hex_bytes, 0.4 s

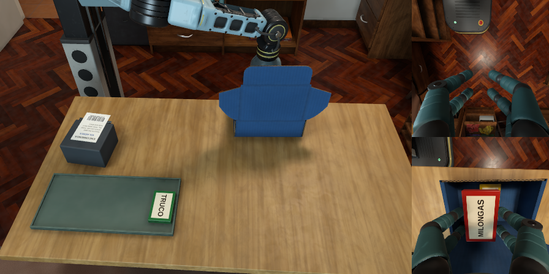R 151 689 828, -2 100 0, 100 2 -3, 53, tips 19 -34 131, 19 36 131, -19 35 131, -19 -34 131. L 28 672 1317, 0 100 0, 6 0 100, 26, tips 19 21 131, 19 -21 131, -19 -21 131, -19 21 131. Base. Camera 802, -2 73 69, 100 2 0

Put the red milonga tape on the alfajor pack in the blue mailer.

7F788B7FE800800800A8B8008008008008008008008008008008008008038037FF800800800C40800800800800800800800800800800800800800800800
